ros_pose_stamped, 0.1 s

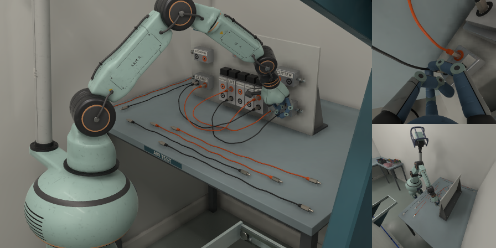R 604 -200 86, 43 1 -90, 90 2 43, 16, tips 0 28 100, 6 -8 138, -7 -8 139. Base. Camera -644 -1115 778, 59 68 -43, 74 -67 -4
pose: {position: {x: 0.6036, y: -0.1997, z: 0.0861}, orientation: {x: 0.680, y: 0.699, z: 0.158, w: 0.156}}
gripper: {position: 0.0163}
thumb: {thumb_x: 0.0000, thumb_y: 0.0276, thumb_z: 0.0997}
index: {index_x: 0.0063, index_y: -0.0083, index_z: 0.1383}
middle: {middle_x: -0.0067, middle_y: -0.0079, middle_z: 0.1386}
base: {forward: 0.0000, left: 0.0000, turn_left: 0.000}

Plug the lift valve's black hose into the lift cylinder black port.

pose: {position: {x: 0.6176, y: -0.1994, z: 0.0861}, orientation: {x: 0.680, y: 0.698, z: 0.158, w: 0.159}}
gripper: {position: 0.0043}
thumb: {thumb_x: 0.0000, thumb_y: 0.0273, thumb_z: 0.0990}
index: {index_x: -0.0017, index_y: -0.0003, index_z: 0.1383}
middle: {middle_x: 0.0023, middle_y: -0.0009, middle_z: 0.1376}
base: {forward: 0.0001, left: 0.0000, turn_left: 0.000}
